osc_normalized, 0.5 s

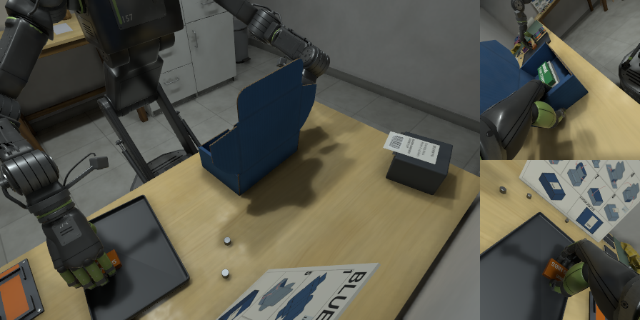R 571 -437 801, -1 0 -100, 100 -9 -1, 35, tips 16 20 124, 21 70 125, 4 70 125, -12 70 122, -27 67 109. L 549 121 800, 2 -4 -100, 7 100 -4, 3, tips 16 -46 121, 21 -64 125, 4 -64 124, -13 -63 121, -27 -63 109. Base. Camera 965 -392 1327, -55 47 -70, 68 73 -5

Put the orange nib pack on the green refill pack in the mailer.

[-0.007, -0.003, 0.108, 0.000, 0.000, 0.000, 0.58, 0.000, 0.000, 0.000, 0.000, 0.000, 0.000, -0.005, -0.009, -0.004, 0.000, 0.000, 0.000, 0.000, 0.000, 0.000, 0.000, 0.000, 0.000, 0.000, 0.000, 0.000, 1.00, 0.000, 0.000, 0.000, 0.000, 0.000, 0.000, 0.000, 0.000, 0.000, 0.000, 0.000, 0.000, 0.000, 0.000, 0.000, 0.000, 0.000, 0.000]
